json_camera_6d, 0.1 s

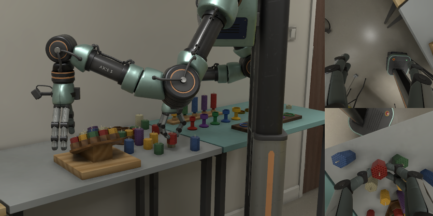R 39 105 1982, 0 98 22, -90 9 -43, 27, tips 0 -22 145, 12 23 146, -12 22 146. L -258 76 1308, 0 98 22, 3 -22 98, 126, tips 0 75 145, 12 -74 147, -12 -74 147. Base. Camera 608, 1 -98 -22
{"right": {"position": [0.039, 0.105, 1.982], "rotation": [0.439, 0.194, -0.877, -0.898, 0.093, -0.430], "gripper": 0.027, "thumb": [0.000, -0.022, 0.145], "index": [0.012, 0.023, 0.146], "middle": [-0.012, 0.022, 0.146]}, "left": {"position": [-0.258, 0.076, 1.308], "rotation": [-1.000, -0.009, 0.026, 0.028, -0.220, 0.975], "gripper": 0.126, "thumb": [0.000, 0.075, 0.145], "index": [0.012, -0.074, 0.147], "middle": [-0.012, -0.074, 0.147]}, "base": [0.000, 0.000, 0.000]}

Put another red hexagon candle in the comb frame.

{"right": {"position": [0.006, 0.066, 2.004], "rotation": [0.466, 0.192, -0.864, -0.885, 0.100, -0.455], "gripper": 0.013, "thumb": [0.000, -0.013, 0.143], "index": [0.012, 0.014, 0.144], "middle": [-0.012, 0.015, 0.145]}, "left": {"position": [-0.258, 0.075, 1.308], "rotation": [-1.000, -0.008, 0.027, 0.028, -0.219, 0.975], "gripper": 0.126, "thumb": [0.000, 0.075, 0.145], "index": [0.012, -0.074, 0.147], "middle": [-0.012, -0.074, 0.147]}, "base": [0.000, 0.000, 0.000]}
